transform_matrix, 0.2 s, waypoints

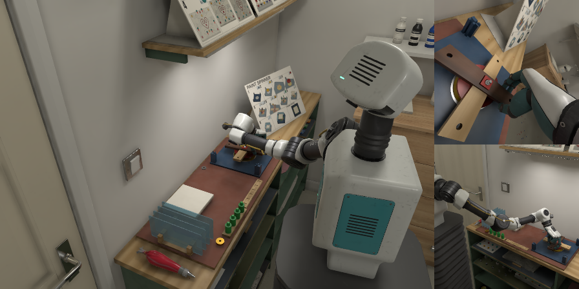R 340 -696 71, -23 3 -97, -18 -98 2, 32, tips 14 22 124, 25 68 125, 5 69 125, -10 43 56, -22 41 51. Base. Camera 118 659 970, 25 -81 -54, -96 -29 -1
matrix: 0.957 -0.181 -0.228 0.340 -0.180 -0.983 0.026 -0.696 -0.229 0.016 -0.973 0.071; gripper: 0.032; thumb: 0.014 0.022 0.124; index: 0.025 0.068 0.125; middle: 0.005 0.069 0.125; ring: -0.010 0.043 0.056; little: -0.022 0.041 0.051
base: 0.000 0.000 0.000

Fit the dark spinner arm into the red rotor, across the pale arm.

matrix: 0.957 -0.181 -0.229 0.340 -0.180 -0.983 0.024 -0.696 -0.229 0.018 -0.973 0.071; gripper: 0.018; thumb: 0.019 0.050 0.115; index: 0.023 0.054 0.121; middle: 0.005 0.056 0.120; little: -0.021 0.041 0.052
